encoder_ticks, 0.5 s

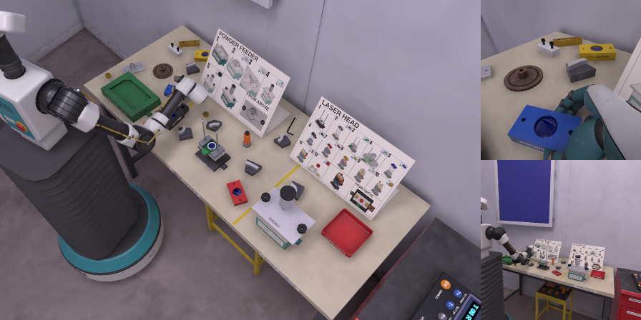R joints 23 20 82 62 -75 -3, 534 -208 20, -16 62 -77, 97 25 0, 50, tips 15 15 124, 23 80 125, 6 80 125, -10 40 62, -21 40 56. Torso joints 390. Base. Camera -490 -1140 1503, 47 28 -84, 51 -86 0
2306,2274,2985,2758,1193,2011,50,15,15,124,23,80,125,6,80,125,-10,40,62,-21,40,56,390,0,0,2048

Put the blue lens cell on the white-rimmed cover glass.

2306,2282,3014,2759,1178,2038,35,17,48,116,22,62,122,5,62,121,-10,41,57,-21,40,52,390,0,0,2048
